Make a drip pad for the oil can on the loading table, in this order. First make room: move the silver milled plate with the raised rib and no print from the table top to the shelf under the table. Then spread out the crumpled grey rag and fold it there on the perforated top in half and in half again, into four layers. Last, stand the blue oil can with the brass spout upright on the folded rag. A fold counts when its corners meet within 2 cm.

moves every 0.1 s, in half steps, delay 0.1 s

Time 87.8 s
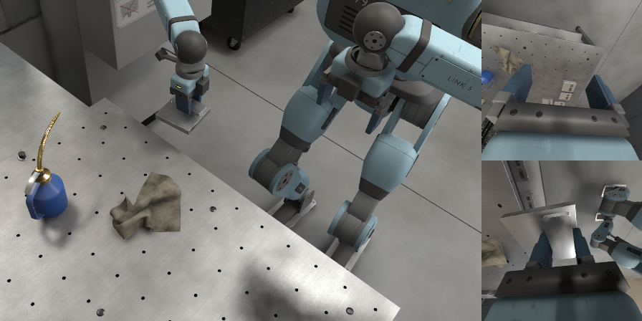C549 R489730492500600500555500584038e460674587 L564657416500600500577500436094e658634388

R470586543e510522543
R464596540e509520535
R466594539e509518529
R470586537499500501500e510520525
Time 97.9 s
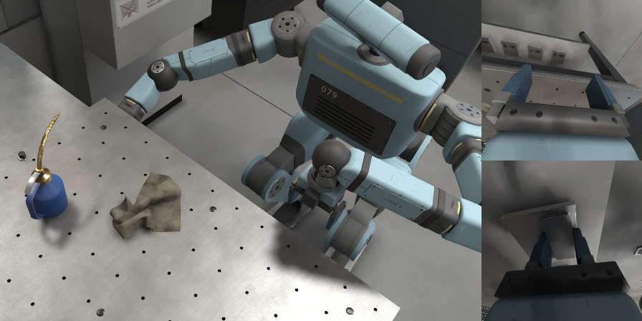C549 R413856490500600500563500578038e466769565 L564735416500600500577500436094e658712388

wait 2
R500502500
R500498500
R500486500
R499474501
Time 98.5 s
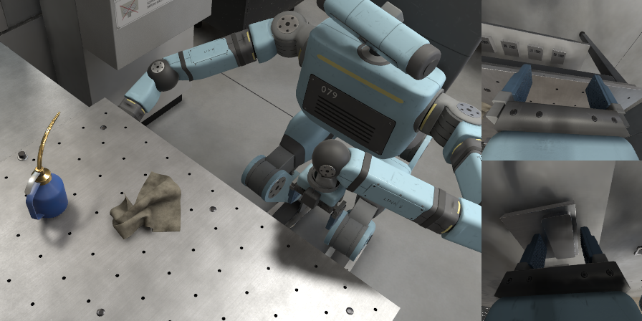C549 R413856490500600500563500578060e465769565 L564735416500600500577500436094e658712388

R500468500
R500470500
R500484500
R500496500
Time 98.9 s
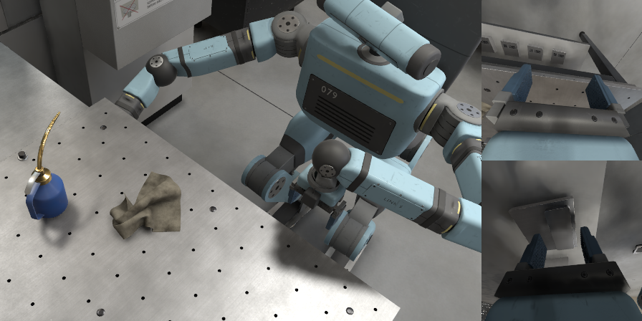C549 R413849490500600500563500578060e464766568 L564735416500600500577500436094e658712388

hold
hold
R519496506 L484500500497514497494e483482507
R541492515 L463502497494532495480e463464515
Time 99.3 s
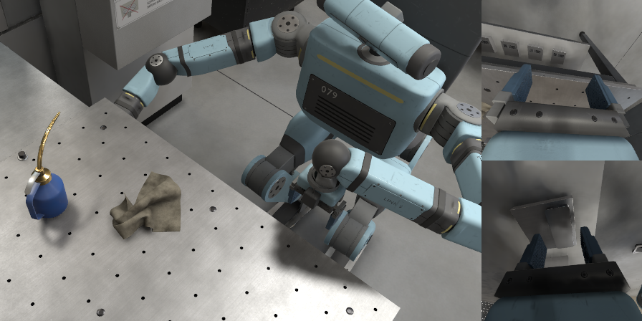C549 R414849490500600500563500578060e464766568 L564735416500600500576500435094e658712388

R567486524 L435500495488556492500e433472521
R593480531 L412502491484578491483e413474529
R609476537 L396504491480590490500e406474537
R616472538 L389502490476594494484e406482540
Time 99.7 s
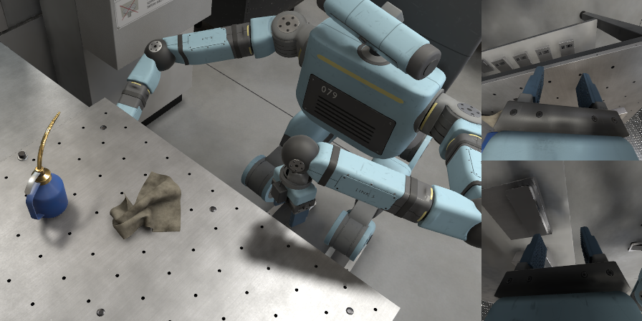C549 R430845496499600500563501578060e462762581 L548735414504599489537488408057e644705393

R611458529 L385502489474596499500e419494537
R603444516 L382502489476596503484e428502535
R592422499 L381502493476598509500e438508531
R583406485501498499500 L379502495478598513485e448514526
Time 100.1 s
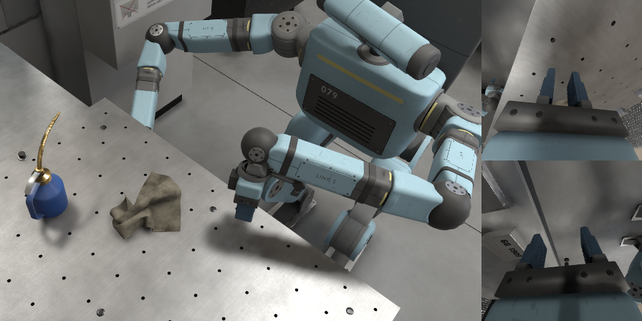C549 R454834501499600500563501578060e461757596 L522736412490596473467471410025e625703401

R579396477 L382504494480596517500e456526520
R579392474501498499500 L385506497483592519492e459538517
R578390473 L401514497488580519500e464544514
R576392474499498499500 L419522498493566517500e469546510
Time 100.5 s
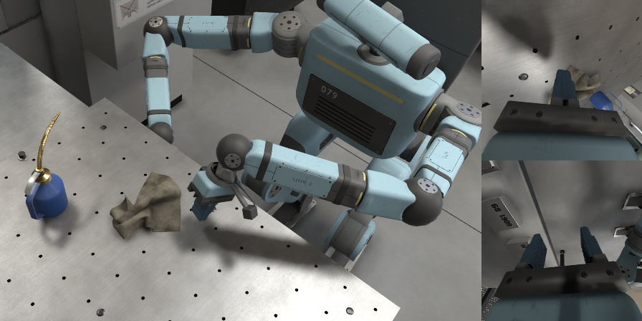C549 R472811497499600500562500579060e460751596 L496737411460589478422455457000e614709407

R576390474499496499500 L440532498495550514500
R573390471501496499495 L460536500499534510500
R565388466 L477532499499520507500
R556384461501496499487e495458434 L489520498500512506500
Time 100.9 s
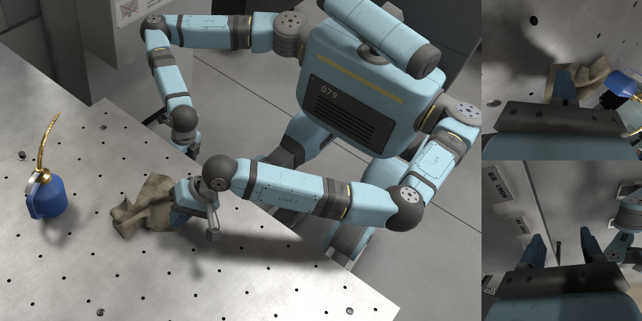C549 R488787491500600500560501580058e459745588 L485744410448585491416447486000e608718409

R546380458500492500500 L505510491500504503500
R537380455500492500492 L521504479500496500500
R535380454501494499500 L540502464500490500500
R534380453500492500493e509410436 L555502450500488500500
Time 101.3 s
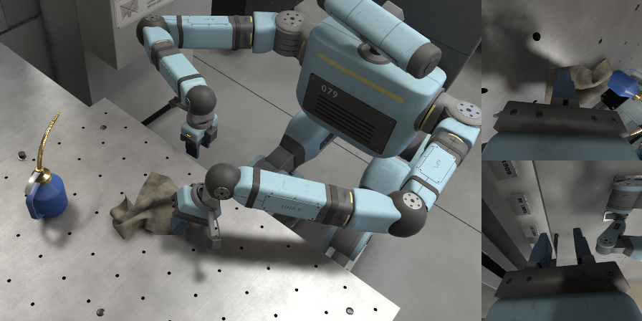C549 R498760482500600500556500583039e458735574 L487745407446584491417445487000e610721407

R534388447500490500500e516384442 L567502442500486500500e566498459
R530400439500490500500e525386442 L573502442501484499500e569492462
R525432421500488500500e530422427 L572502443501480499500
R521460404500486500500e533462409 L573502447500476500500
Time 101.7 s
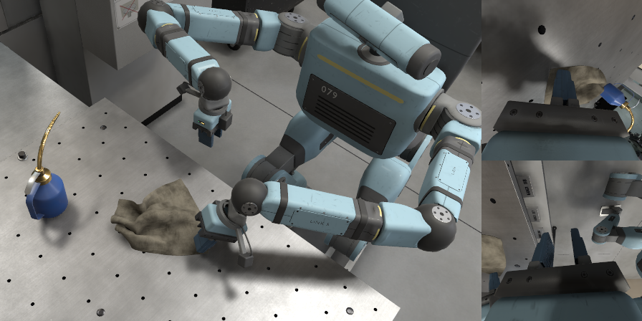C549 R505737469499600500550500587032e462713559 L502745395447584485419445477000e624720398

R517484390500484500500e536488399 L577504453500472500500
R514496384499482499497e542494398 L578502460501468499500
R513508389499484499500 L576502463501468499500
R511516400499486501500 L570502463500470500500
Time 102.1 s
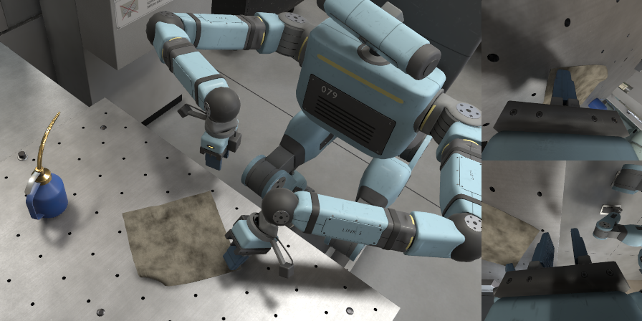C549 R509733445500600501539499592029e470707538 L519745385452584474427445460000e639718392

R509526417499490501500 L554502473499478499500
R508532437 L534502482500486497500
R503528457497498500500 L515496492501492499500
R501520472 L504488498501500499510
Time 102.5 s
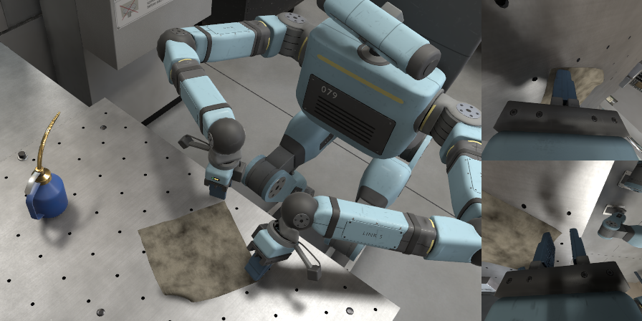C549 R512738428500600500533500594029e479709522 L530745380457584467433445449000e649717389

R501510487 L499478501504514493507
R500504497500500500500 L500476503509526487511
L504484501513544477500
L508492499512560468509e472494507
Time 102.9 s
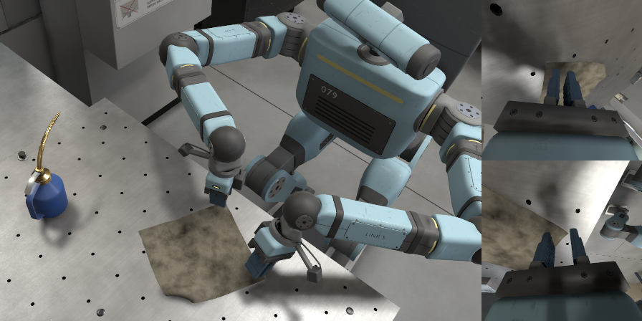C549 R512740426500600500533500595029e481710519 L530741380459588477423453457011e649716389

L510498501511566464500e462488512
L510498501506568460507
L511498496502568459500
L512496495498562463503
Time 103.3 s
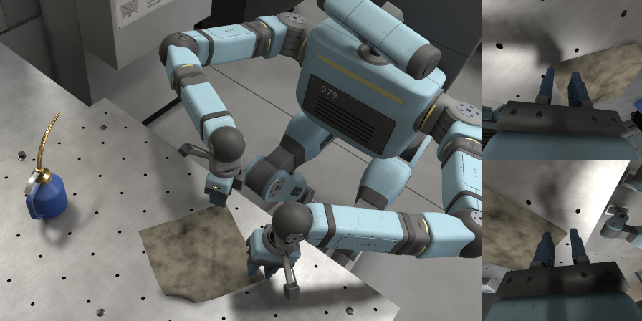C549 R512740426500600500533500595029e481710519 L533740380481598500402481501027e640714392

L510498495497546473500
L505498497496530483500
L501500499497516492500
hold
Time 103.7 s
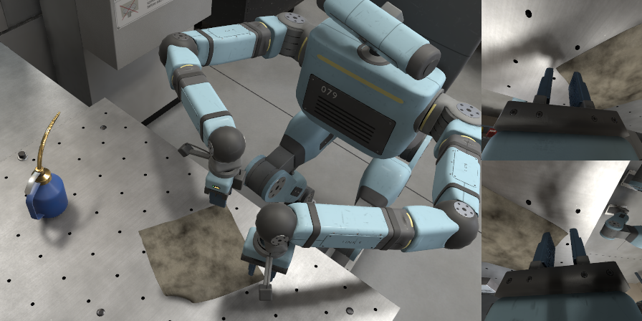C549 R512740426500600500533500595029e481710519 L534740379500600501405499532030e632712396

hold
R506510502 L504510498
R510518504500502500500 L507518498
R513526503 L508526497e514506494
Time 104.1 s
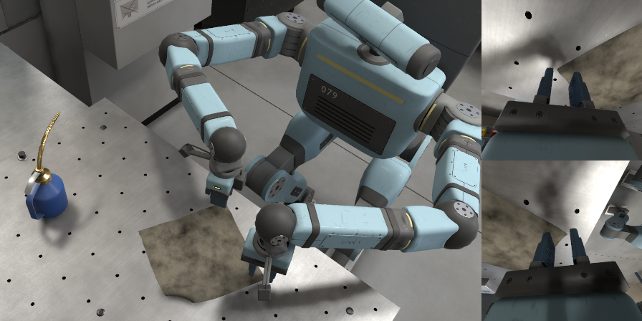C549 R513741426500600500533500594029e480711520 L535741379500600500405500533030e632713396

R512528505500502500500 L508530497
R507522504500502500500 L505522497
R503514500500502500489 L500514500500500500488
R498508493 L493506505
